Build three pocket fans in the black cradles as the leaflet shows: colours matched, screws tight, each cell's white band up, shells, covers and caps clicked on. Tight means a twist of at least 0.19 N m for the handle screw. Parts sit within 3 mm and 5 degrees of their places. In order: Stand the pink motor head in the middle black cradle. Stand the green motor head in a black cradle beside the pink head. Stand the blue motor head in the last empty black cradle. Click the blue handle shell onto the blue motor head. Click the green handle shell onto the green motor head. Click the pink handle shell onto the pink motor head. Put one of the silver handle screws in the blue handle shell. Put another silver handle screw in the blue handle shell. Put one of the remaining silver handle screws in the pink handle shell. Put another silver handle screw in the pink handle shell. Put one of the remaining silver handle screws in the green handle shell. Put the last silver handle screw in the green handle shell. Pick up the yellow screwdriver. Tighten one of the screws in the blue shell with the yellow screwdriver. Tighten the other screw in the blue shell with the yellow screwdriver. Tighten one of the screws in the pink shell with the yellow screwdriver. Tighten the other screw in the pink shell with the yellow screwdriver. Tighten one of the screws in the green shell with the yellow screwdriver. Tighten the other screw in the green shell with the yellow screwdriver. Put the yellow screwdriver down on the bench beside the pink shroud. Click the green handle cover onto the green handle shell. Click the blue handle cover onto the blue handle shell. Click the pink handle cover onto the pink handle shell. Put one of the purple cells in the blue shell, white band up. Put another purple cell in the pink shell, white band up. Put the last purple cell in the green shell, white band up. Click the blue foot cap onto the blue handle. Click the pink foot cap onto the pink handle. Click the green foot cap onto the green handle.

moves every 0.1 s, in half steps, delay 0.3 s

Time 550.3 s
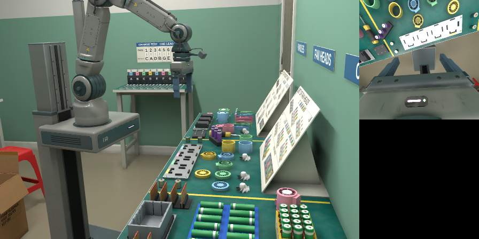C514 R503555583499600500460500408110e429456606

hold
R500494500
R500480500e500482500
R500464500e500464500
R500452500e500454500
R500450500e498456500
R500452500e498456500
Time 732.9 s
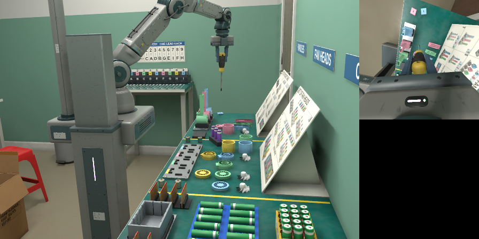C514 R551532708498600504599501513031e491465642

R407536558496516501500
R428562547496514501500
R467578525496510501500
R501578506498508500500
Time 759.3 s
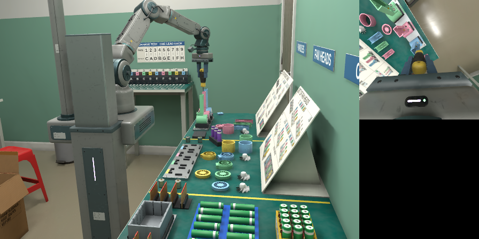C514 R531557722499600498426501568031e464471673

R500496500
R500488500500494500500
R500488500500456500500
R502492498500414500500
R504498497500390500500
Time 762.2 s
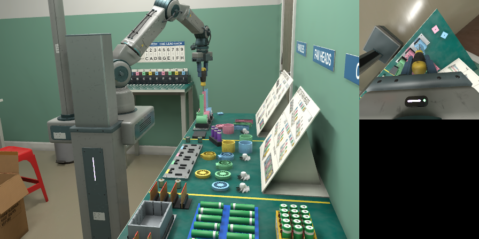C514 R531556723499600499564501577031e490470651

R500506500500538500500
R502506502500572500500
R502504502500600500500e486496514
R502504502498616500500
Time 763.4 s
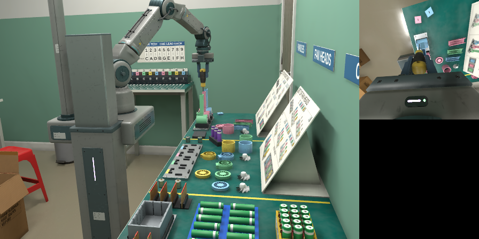C514 R532557724500600501586500448031e481468658

R499506496500620500500
R499506496500620500500
R500506498498612500500
R498506498498574500500
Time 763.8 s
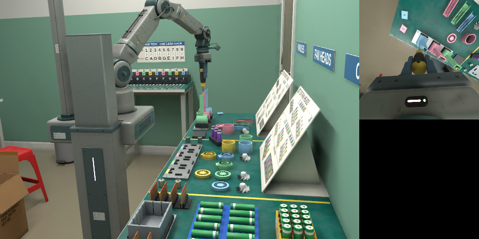C514 R532557723501600500518500402031e476467662

hold
hold
R500506500
R500506500500504502500
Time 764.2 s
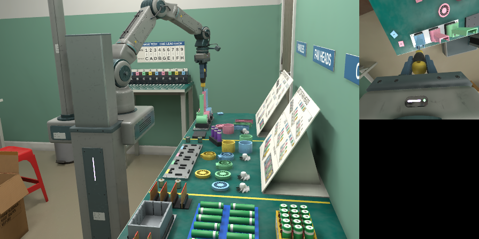C514 R532557723501600499458499409031e473468665

R500504500500492502500e509500495
R500502500500480500500e511498492
R500498500500484500500
R500492500
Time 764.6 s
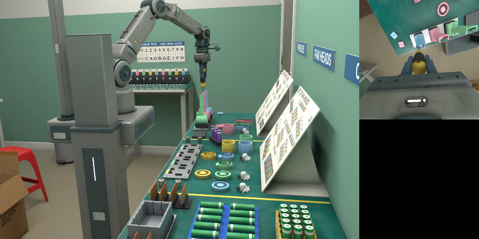C514 R532557722501600499460500409031e474468664

R500484500500498500500
R498480502500492500500
R498484502500458500500
R500488502500422500500
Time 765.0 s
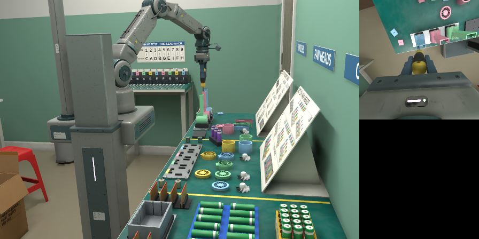C514 R532556722501600499468499405031e474467663

R502488500500404500500
R500486500500400500500
R498486498500398500500
R495486495500398502500
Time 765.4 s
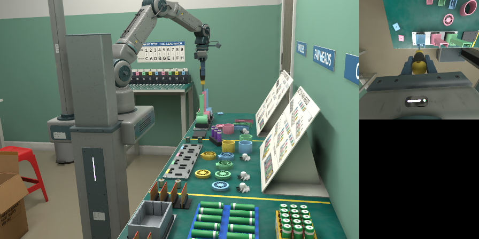C514 R532553723501600499506499400031e476466660

R494490489500398502500
R494492489500398500500
R494496489500398500500
R495496491500406500500
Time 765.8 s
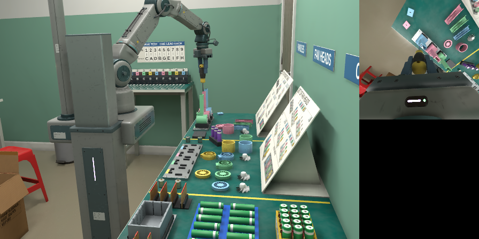C514 R532550722500600500571500430031e479465656

R499498494500440500500
R500498498500476500500
hold
hold
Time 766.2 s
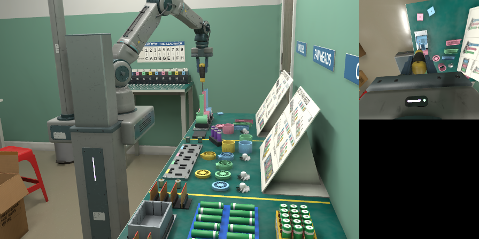C514 R531549720500600500600500491031e482464652

R500508500
R500518502
R500524502
R500524500500502498500
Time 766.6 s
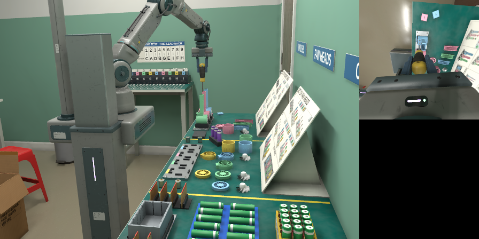C514 R531550720500600500600501495031e482464652

R500522498
R498518500500504500500
R500510502500516500500
R502504500500538500500
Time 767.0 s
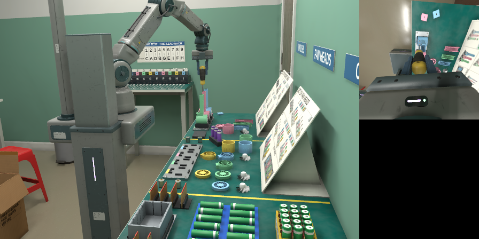C514 R531554720500600500600500495031e483465653

R502506500500570500500
R504504499500598500500
R504504497500612500500e484500514
R504504497500616500500
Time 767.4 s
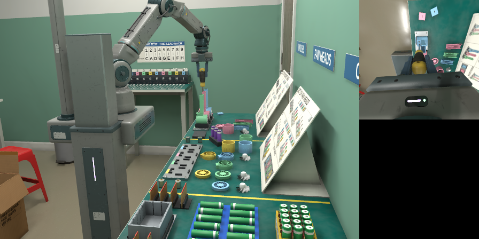C514 R531556720500600500597500476031e481465655

R501504496500616500500
R502504498500616500500
R502504498498616500500
R501504496500616500500
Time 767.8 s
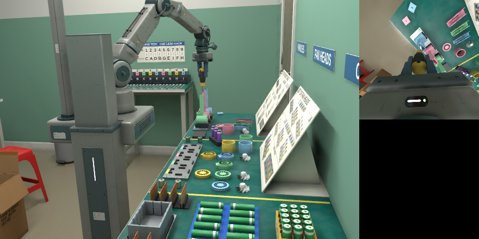C514 R531556720500600500551500414031e477465658

R499504496500618498500
R497504496500618498500
R498504498498616500500
R497504496500616500500
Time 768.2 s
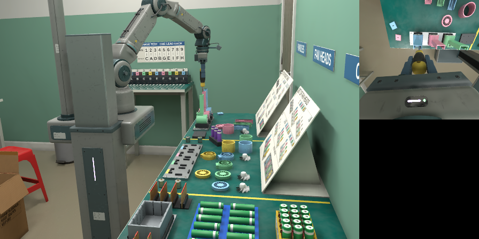C514 R532556719500600499472499404031e473465662

R497504496500616500500
R496504499500616500500
R496504501498616500500
R496504501498618500500
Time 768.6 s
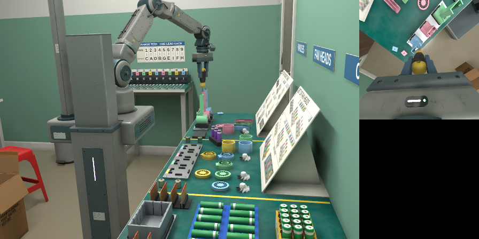C514 R531556718500600499410499456031e468466666

R496504501500618498500
R496504501500608498500e482508517
R498496500500570500500
R500488500500522500500
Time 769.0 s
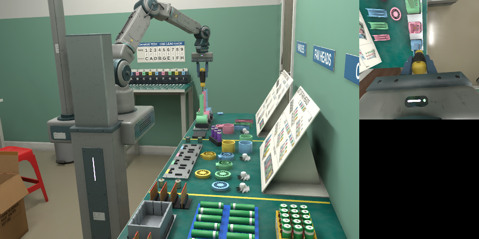C514 R530556718499600499407500537031e463468671

R502488500500460500500
R502490498500414500500
R504496497500390500500
R506500499500386500500
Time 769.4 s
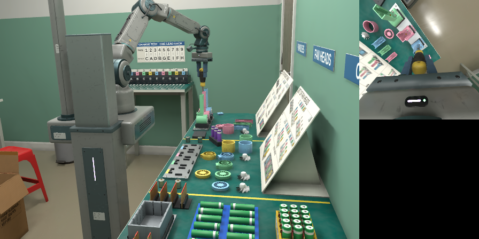C514 R530555718499600499426500568031e462468671

R504500501500386500500
R504500501500386500500
R504498501500386500500
R502498502500386502500
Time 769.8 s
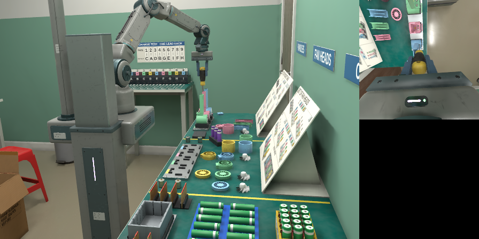C514 R531554718500600498400500496031e467466667

R501498504500386502500
R501500504500386500500
R501500504500384500500
R500500502500384500500
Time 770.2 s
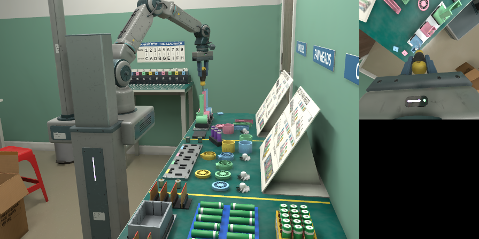C514 R531554719500600498435499424031e471465663

R500500502500386500500
R498500502500386500500
R498500502500386500500
R498500502500386500500e527502478
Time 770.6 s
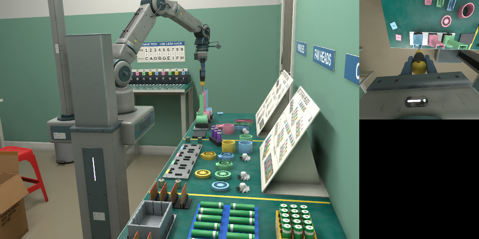C514 R532554719501600499513499401031e475465659

R496500503500386502500
R496500501500386502500
R496500501500386500500
R496500499500386500500
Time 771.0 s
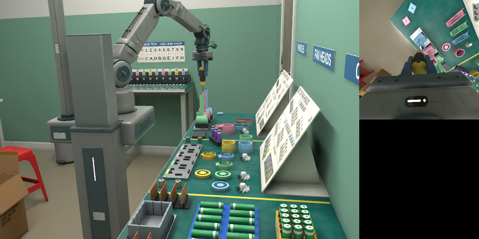C514 R531555720501600500581499442031e480465655

R496500499500384500500
R498500498500384500500
R498500498500386500500
R498500498500394500500
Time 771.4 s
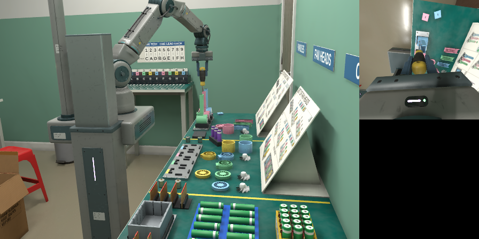C514 R530555720500600500598500521031e485466651

R498506498500432500500
R500510498
R500510500500512500500
R500506500500540500500
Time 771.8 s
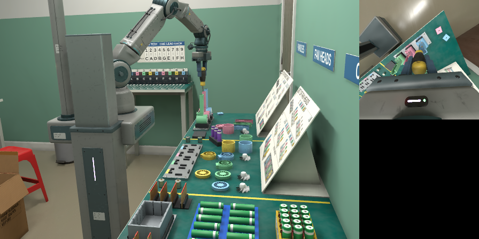C514 R530555720499600499555501584031e489467648

R500504502500574500500
R502504502500604500500
R502504502500620500500
R504504501500624500500e480496519
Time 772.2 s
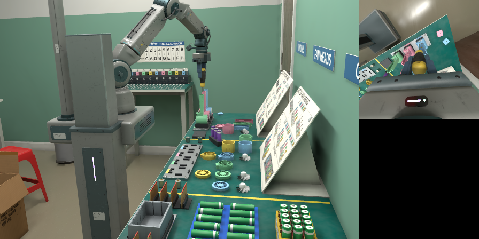C514 R530556720499600500566501575031e487467650

R504504501500624500500
R504504501500624500500
R504504499498626500500
R504504499498626500500
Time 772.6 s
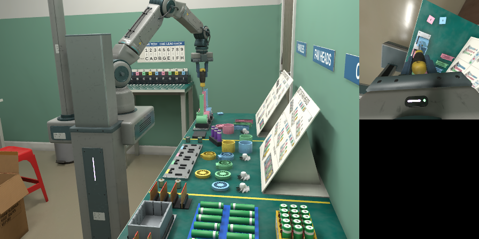C514 R530556720500600500600500502031e483465653

R504504497500624500500
R501504496500624498500
R501504496500624498500
R502504498498626500500
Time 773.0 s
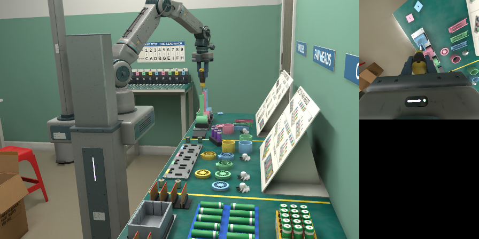C514 R531556720500600500565500424031e478465658

R502504498498626500500
R499504496498624498500
R497504496500624498500
R497504496500624498500e480502517
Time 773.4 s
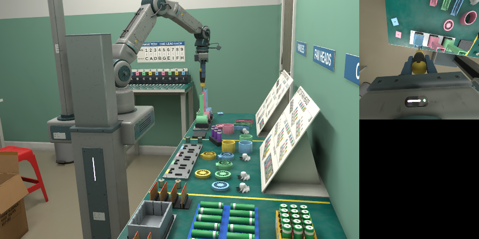C514 R532556719500600499483499402031e473466662

R498504498500626500500
R498504498500626500500
R496504499498624498500
R494506501498624498500
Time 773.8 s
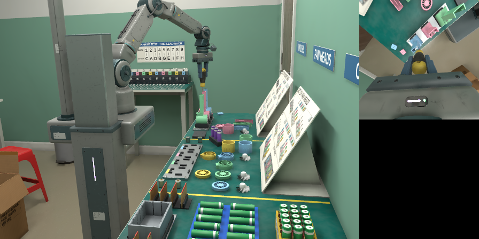C514 R531556718500600498413499450031e469466666

R496506501498624498500
R496506501500618500500
R498504502500576500500
R498504502500532498500
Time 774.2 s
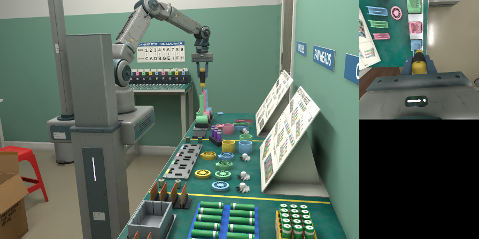C514 R530556718499600498406500535031e464468671

hold
hold
R502496500500502500500
R502488500500494500500
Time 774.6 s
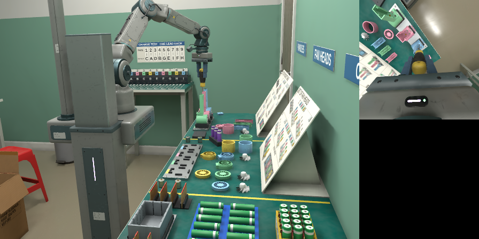C514 R530556718499600499430500572031e461469673

R502488500500456500500
R500492498500412500500
R504498497500390500500
R504498499500386500500
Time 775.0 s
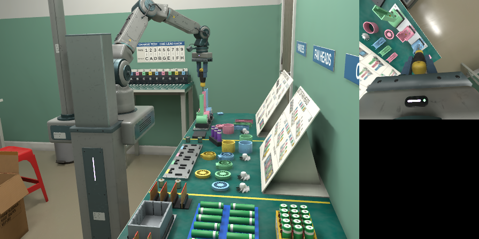C514 R530555718499600499427500568031e462468672

R504498501500386502500
R504498501500386502500
R504500501502386500500
R503500504502386500500
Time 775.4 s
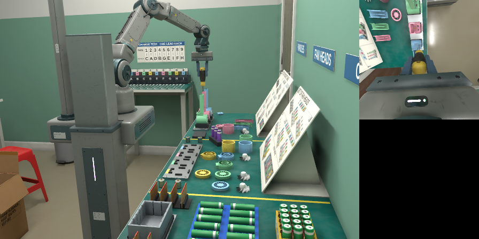C514 R531554718500600498400500497031e466466667

R500500502500386500500
R503500504500386500500
R503500504500386502500
R501498504500386502500
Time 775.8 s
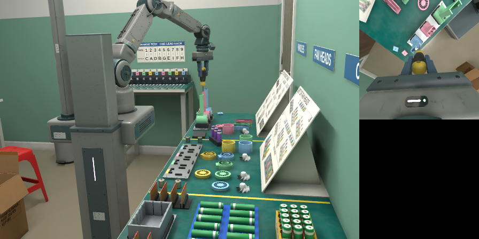C514 R531555719501600499435499424031e470465663

R499500504500386500500
R497500505500384500500
R496500503500384500500e525500476
R498500502500386500500
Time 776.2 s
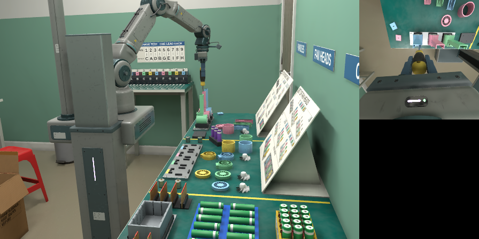C514 R532555719500600499511499401031e475465660

R498500500500386500500
R496500501500386500500
R494500501500386500500
R496500499500386500500
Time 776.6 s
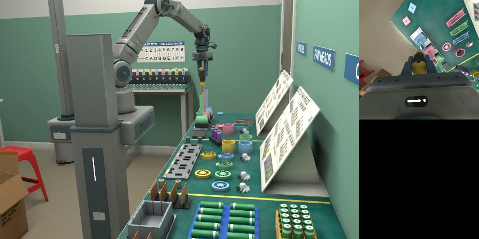C514 R531555720501600500581499441031e480465655

R496500499500384500500
R498500498500386502500
R498500498500386500500
R497500496500394500500
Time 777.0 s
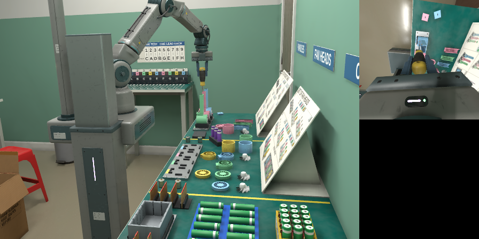C514 R530555720500600500598500520031e484465652

R498504498500430500500
R500510500500476500500
R500510502500514500500
R500506500500538500500
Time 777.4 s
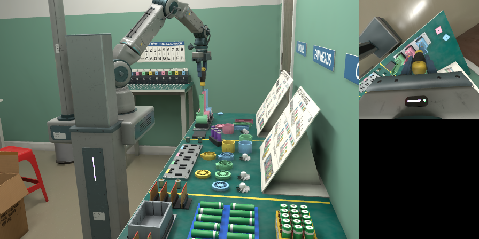C514 R530555720499600500556501583031e488467648

R500504502500572500500
R502504502500604500500
R502504502500620500500e482496517
R502504502500624500500
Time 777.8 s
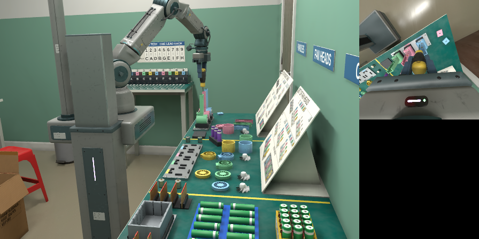C514 R530556720500600500567500575031e487466650

R504504501500624500500
R504504499500624500500
R504504499500624500500
R504504497500624500500
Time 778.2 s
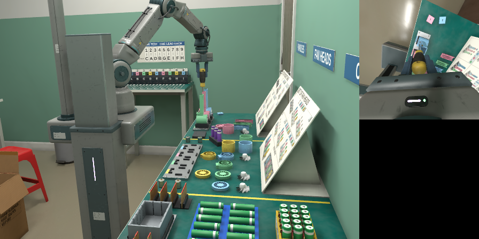C514 R530556720500600500600500500031e482465654

R504506497498624500500
R504506497498624500500
R501506496500622500500
R501506496500624500500
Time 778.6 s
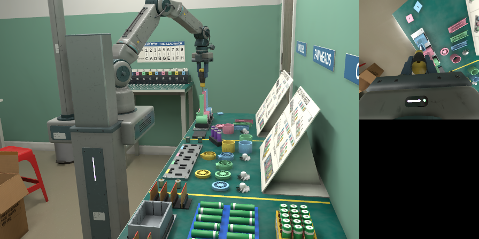C514 R531556720501600500564500423031e477465658

R499506496500624500500
R500506498498624500500
R498506498498624500500
R497506496500624500500
